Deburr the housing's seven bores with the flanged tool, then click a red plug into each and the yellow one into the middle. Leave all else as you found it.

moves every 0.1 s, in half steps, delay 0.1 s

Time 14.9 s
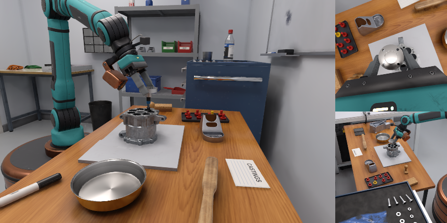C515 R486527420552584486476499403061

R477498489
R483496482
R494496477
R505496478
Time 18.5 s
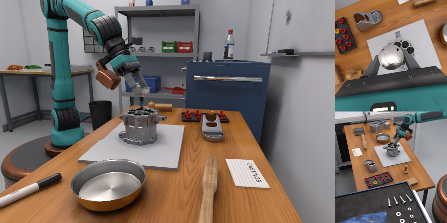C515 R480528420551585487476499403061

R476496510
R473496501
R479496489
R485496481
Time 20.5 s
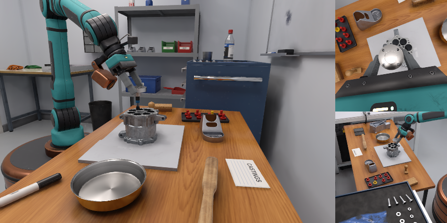C515 R477527420552584487476500403061

R508472500
R504480501
hold
hold
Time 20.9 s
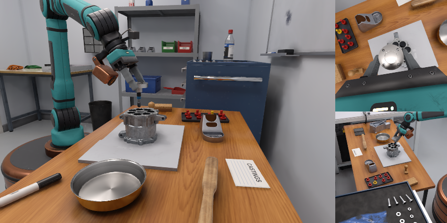C515 R478523420552585487476500403061

hold
R478496487
R460498473
R460510471
R473520482
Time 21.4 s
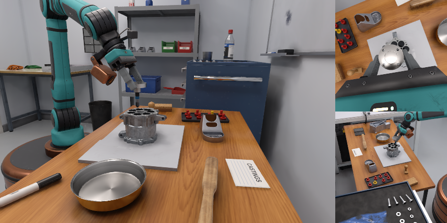C515 R477523419552585487476500403061

R485524498
R484518504
R484508500
R487500491
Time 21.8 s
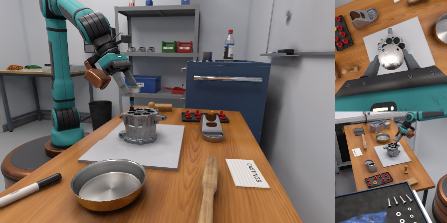C515 R472527416552585487476500403061

R498498484
R506498484
R516498490
R520496499
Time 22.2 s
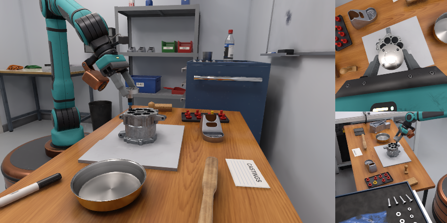C515 R471527414552584487476501403061

R521494509
R517494518
R508496523
R499496527
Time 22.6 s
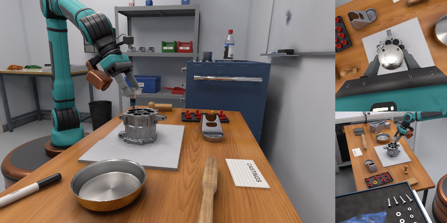C515 R474527414551585487476500403061

R487496524
R480496518
R475496508
R475496498
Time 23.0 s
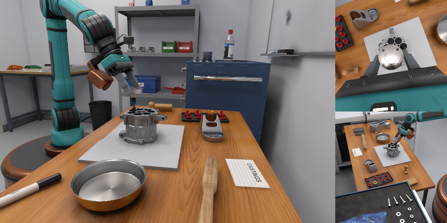C515 R474527418552585486475499403061

R479496489
R487496481
R496496476
R507496478
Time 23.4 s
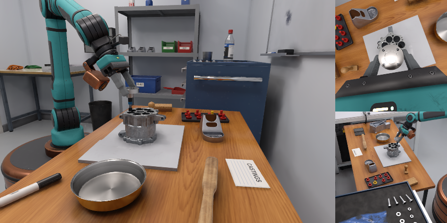C515 R471527417552584487476500403061

R515496486
R521496495
R522496505
R520496514
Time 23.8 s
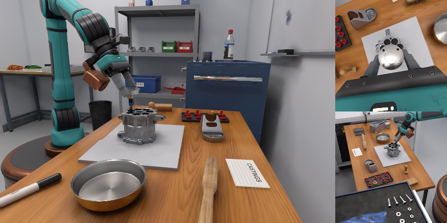C515 R473528414552585488476501403061

R512496522
R502496526
R492496527
R483496523
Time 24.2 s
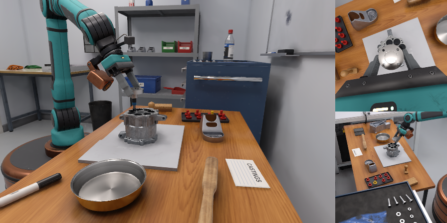C515 R475528415551585487475500403061

R476496512
R473496501
R479496491
R485496483
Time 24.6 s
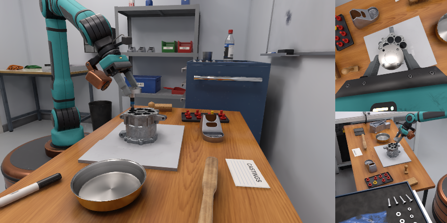C515 R472527418552584487476500403061

R496492483
R505488486
R509476496
R511468501
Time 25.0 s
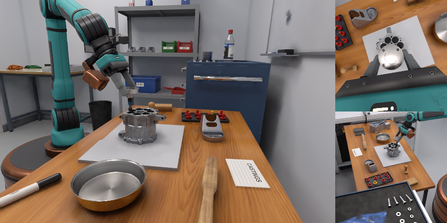C515 R471527415552584487476500403061

R509472485
R505484464
R502506458
R500518467500500498500
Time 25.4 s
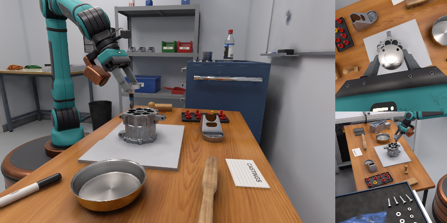C515 R473523413552585487476500403061

R493520481
R489514488
R491508488
R499502486
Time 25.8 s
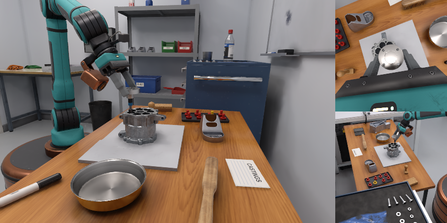C515 R473526408552584487476500403061

R510498491
R517498496
R520496507
R516496516
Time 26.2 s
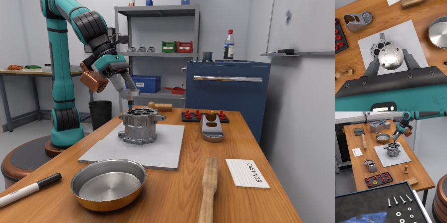C515 R473527406552584487476501403061

R506494525
R497496528
R487496524
R480496518
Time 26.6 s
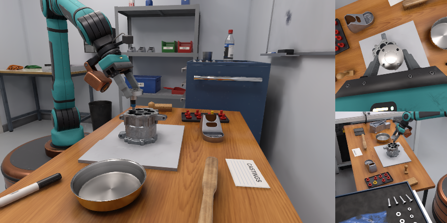C515 R475527409552584486476499403061

R475496506
R475496498
R478496487
R487496481
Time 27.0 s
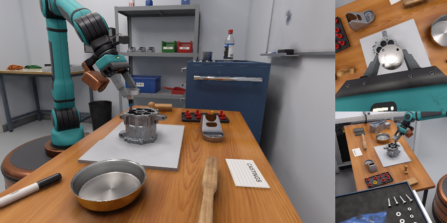C515 R472527411552584486476499403061

R497496478
R507496480
R517496485
R523496494
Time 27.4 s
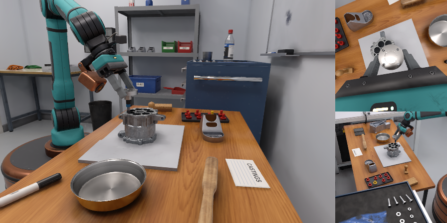C515 R471527407553584487476501403061

R522496505
R518496516
R510496522
R502496526
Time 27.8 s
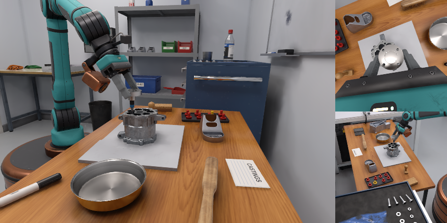C515 R475527407552585487476500403061

R492496525
R483496521
R476496512
R474496502
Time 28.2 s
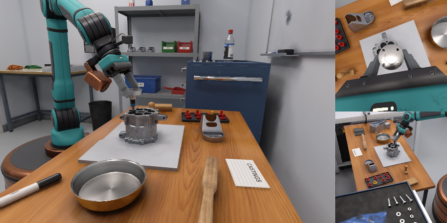C515 R474527410552584486476499403061

R477496491
R483496482
R495496479
R503496481
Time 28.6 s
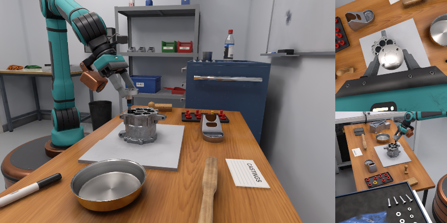C515 R471527409553584487476500403061

R512494489
R514488499
R510476508
R503468514
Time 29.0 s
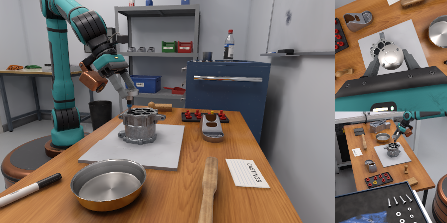C515 R472527407552584487476500403061

R499470513
hold
hold
hold
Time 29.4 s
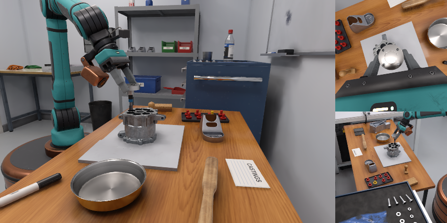C515 R473523408552584487476500403061

hold
R519496487
R537498474500500502500
R539510474
R523520484
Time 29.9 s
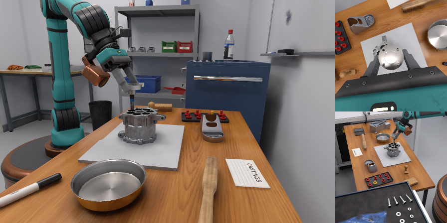C515 R475523407552584487476500403061

R506522490
R500516490
R503508489
R511502493
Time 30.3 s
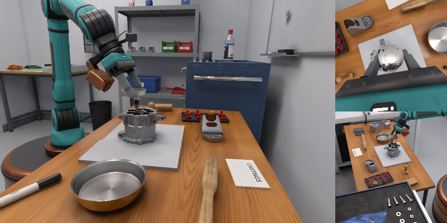C515 R478527404551585487476500403061

R516498504
R514496515
R508496523
R496496526
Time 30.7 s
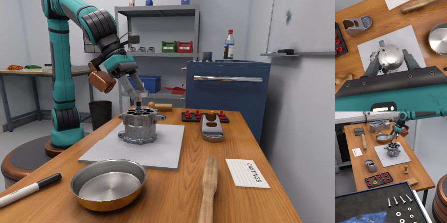C515 R480528404551585487476500403061

R485496522
R477496516
R475496506
R474496496
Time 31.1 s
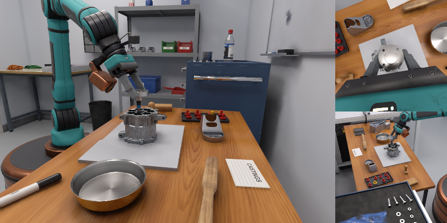C515 R479527407551585486476499403061

R480496486
R488496478
R500496477
R509496479
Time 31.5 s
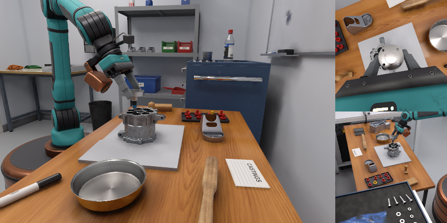C515 R476527405552585487476500403061

R517496487
R521496495
R522494507
R518496516
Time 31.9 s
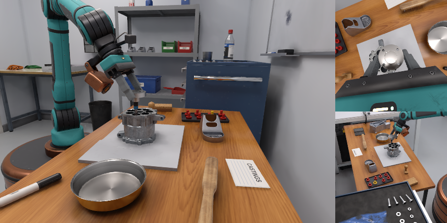C515 R479528402551585488476501403061

R510496524
R501496527
R488496526
R480496519
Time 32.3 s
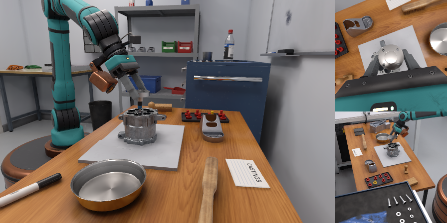C515 R481528404551585487476500403061

R474496511
R473496501
R477496489
R483496482
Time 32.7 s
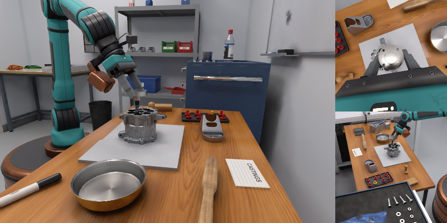C515 R478528407552584486476499403061

R495496479
R505496478
R515496486
R519496493
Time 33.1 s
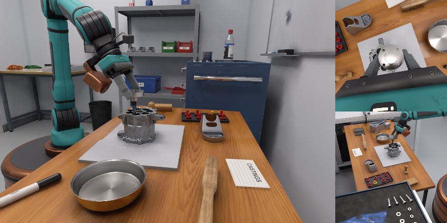C515 R476527404552585488476501403061

R517492504
R512488514
R501476514
R498468515
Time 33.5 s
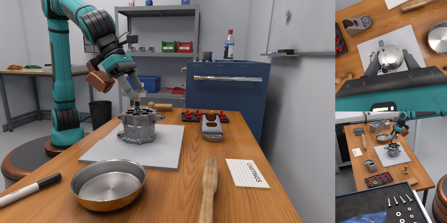C515 R479527403551585487476500403061

R512470516
R533484518
R539504517
R532518511
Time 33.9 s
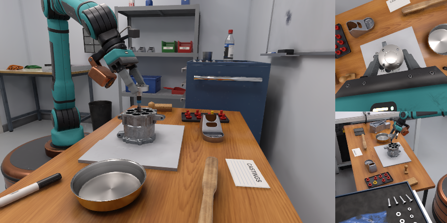C515 R481523405551585487476500403061

R519520503
R514516497
R514508499
R512502507
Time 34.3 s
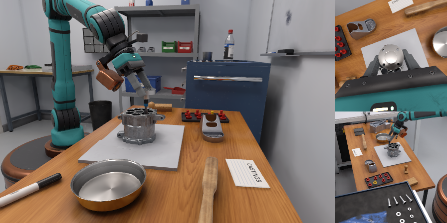C515 R486527406551585487476500403061

R506498517
R500496523
R489496521
R479496516
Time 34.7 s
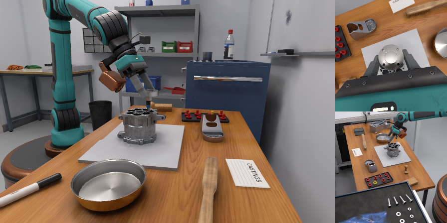C515 R487528407551585487476500403061

R474496504
R474496494
R480496486
R489496480
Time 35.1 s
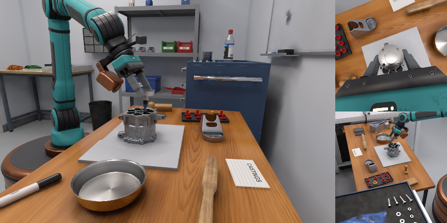C515 R484528409552585487476500403061

R499496478
R509496479
R517496487
R522496497
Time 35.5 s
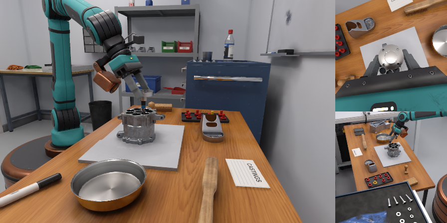C515 R483528406552585487476500403061

R522496507
R518494516
R510494522
R501494527
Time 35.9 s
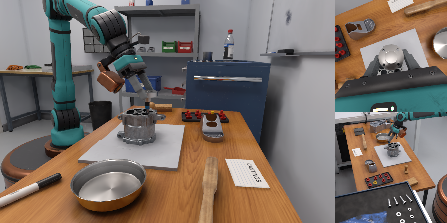C515 R487528405551585487476500403061

R490496525
R480496519
R476498510
R473496501
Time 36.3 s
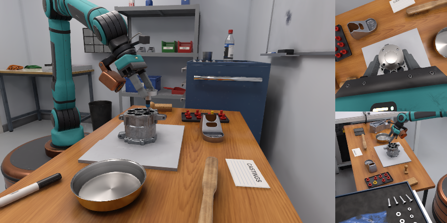C515 R487527408551585486476499403061

R477496489
R483496482
R494496477
R505496478
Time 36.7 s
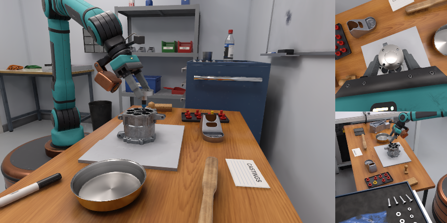C515 R483527408552584487476500403061

R515496484
R521496493
R521496503
R517496512
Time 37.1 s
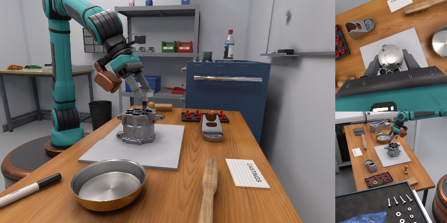C515 R485528405551585488476501403061

R509492518
R499488519
R491476513
R487468505
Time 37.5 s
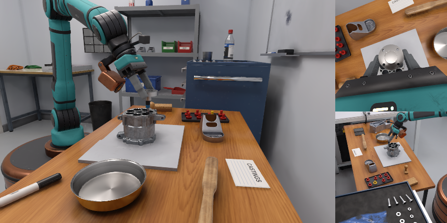C515 R487527406551585487476500403061

R487472499
hold
R496490499
hold
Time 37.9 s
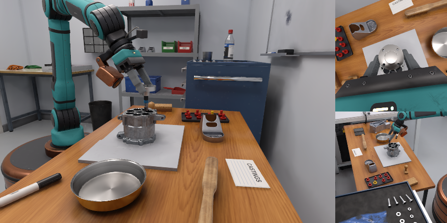C515 R485524407551585487476500403061

hold
hold
R507496527
R512498547500500498500
R512508548
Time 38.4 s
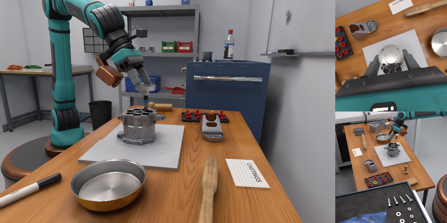C515 R486523407551585487476500403061

R508518531
R508522515
R512518505
R509508512
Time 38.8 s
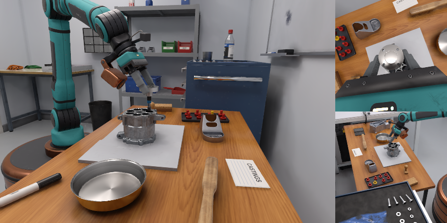C515 R488526413552584487476500403061

R501502518
R490498519
R481496513
R478496503
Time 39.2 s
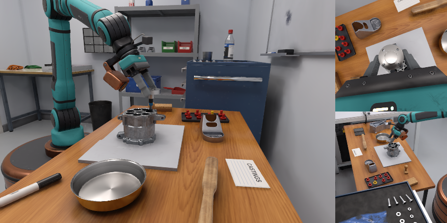C515 R488527414552585487476499403061

R478496493
R482496484
R490496478
R500496477
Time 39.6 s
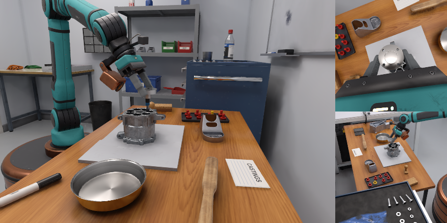C515 R485527414552584487476500403061

R512496481
R518496489
R523496500
R521496511
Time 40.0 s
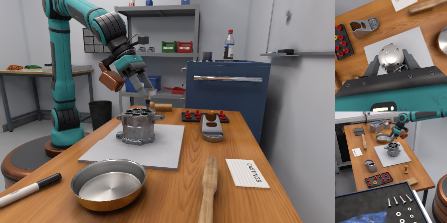C515 R487528411552585488476501403061

R517494518
R508496523
R499496527
R487496524
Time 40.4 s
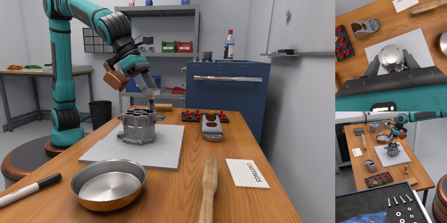C515 R489527412551585487476500403061

R480496519
R475496508
R474496496
R478496487
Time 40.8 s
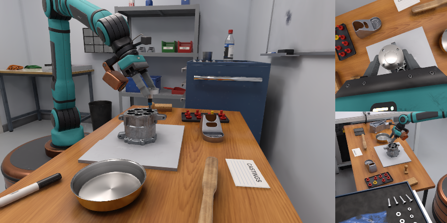C515 R488527415552584486476499403061

R486496479
R496496476
R507496478
R517496485
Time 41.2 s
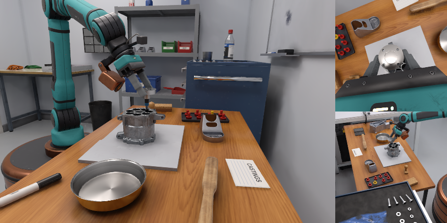C515 R485527413553584487476501403061

R521496495
R522496507
R518494516
R509496520
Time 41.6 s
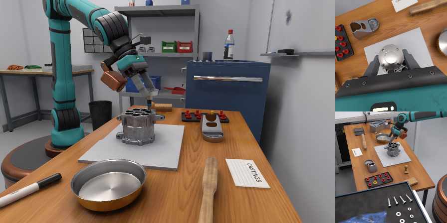C515 R488528411552585488476501403061

R500496523
R490494519
R485488512
R486476501
